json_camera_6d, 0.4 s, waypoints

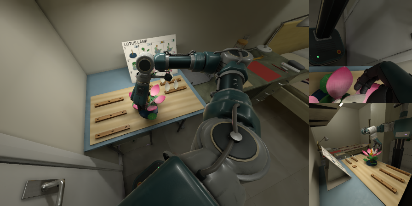R -51 2 554, 1 31 95, -32 90 -29, 20, tips 15 29 124, 24 65 125, 7 64 125, -10 41 64, -22 40 57. Base. Head -37 55. Camera 623, 0 -57 -82
{"arm": {"position": [-0.051, 0.002, 0.554], "rotation": [0.948, 0.299, -0.110, -0.319, 0.903, -0.288], "gripper": 0.020, "thumb": [0.015, 0.029, 0.124], "index": [0.024, 0.065, 0.125], "middle": [0.007, 0.064, 0.125], "ring": [-0.010, 0.041, 0.064], "little": [-0.022, 0.040, 0.057]}, "base": [0.000, 0.000, 0.000], "head": [-0.653, 0.963]}

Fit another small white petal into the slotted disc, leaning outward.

{"arm": {"position": [-0.058, -0.069, 0.475], "rotation": [0.900, 0.391, -0.193, -0.431, 0.864, -0.262], "gripper": 0.020, "thumb": [0.015, 0.030, 0.124], "index": [0.024, 0.065, 0.125], "middle": [0.007, 0.064, 0.125], "ring": [-0.010, 0.040, 0.066], "little": [-0.021, 0.039, 0.060]}, "base": [0.000, 0.000, 0.000], "head": [-0.650, 0.962]}
